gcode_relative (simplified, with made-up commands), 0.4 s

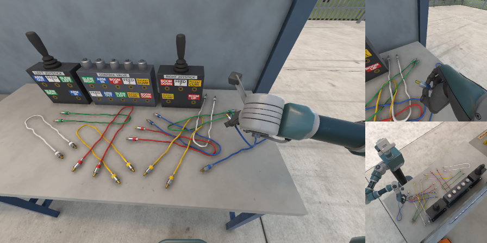R 470 -173 147, 36 35 -86, 51 -85 -13, 1, tips 18 36 106, 18 60 108, 7 45 62, -10 43 55, -22 42 50. Base. Head 0 47. Camera 132 -4 521, 68 0 -73, 0 -100 0

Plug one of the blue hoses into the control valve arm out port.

G91 G1 X18.9 Y-36.6 Z24.0 A1.3 B0.5 C-23.1 S0.0
